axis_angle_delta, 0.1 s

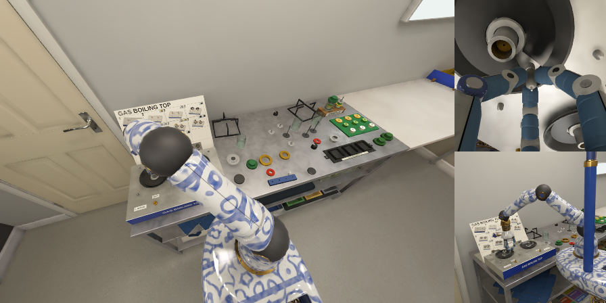R 488 307 970, 2 -4 -100, 43 -90 5, 10, tips 0 -12 146, 12 7 146, -12 7 146. Base. Camera 13 128 1595, 61 -19 -77, -31 -95 0

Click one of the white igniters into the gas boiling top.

position: 0.0 -0.1 1.2; rotation: 0.98 0.19 0.02 0.1; gripper: 1.4; thumb: 0.0 -0.2 0.0; index: 0.2 0.1 0.0; middle: -0.2 0.1 0.0
base: 0.0 0.0 0.0
